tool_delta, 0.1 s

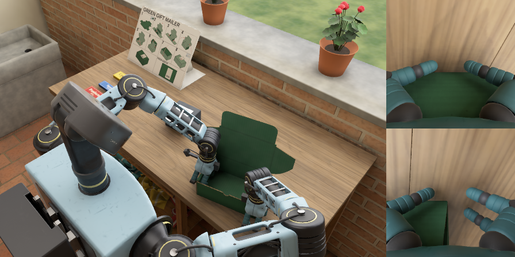R 212 1041 635, 8 100 -2, -46 2 -89, 43, tips 19 -30 114, 19 29 114, -19 29 113, -19 -29 113. L 37 1041 813, -7 100 4, 47 0 88, 34, tips 19 25 110, 19 -25 110, -19 -25 109, -19 25 109. Base. Camera 1045, 0 69 72, 100 0 0

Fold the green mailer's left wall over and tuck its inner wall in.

R493502504498501502501t500500500i500500500m500501501r500500499 L509503506500499502499i500500500m500499501r500502501 B500500500
